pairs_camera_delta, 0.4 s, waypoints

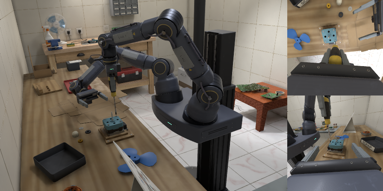R -250 33 1290, 65 33 -69, -76 28 -59, 110. L -148 -40 1172, 5 92 38, -22 -36 91, 29. Base. Camera 640, -5 -92 -38

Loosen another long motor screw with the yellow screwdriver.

R: position x=+0 y=+0 z=+0 | L: position x=+0 y=+0 z=+1 rotation rx=+3.3 ry=+51.3 rz=+21.4 grip=-29 | base forward=+0 left=+0 turn_left=+0.0
